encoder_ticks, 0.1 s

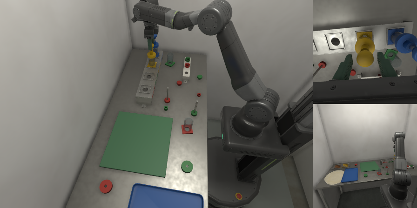R joints 26 51 40 0 89 -26, 629 -347 225, 0 0 -100, 0 -100 0, 50. Torso joints 466. Base. Camera 433 556 824, 12 -61 -78, -99 -17 -2
2340,2627,2505,2045,3060,1758,50,466,0,0,2048

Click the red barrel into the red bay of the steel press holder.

2336,2609,2499,2045,3082,1761,50,466,0,0,2048
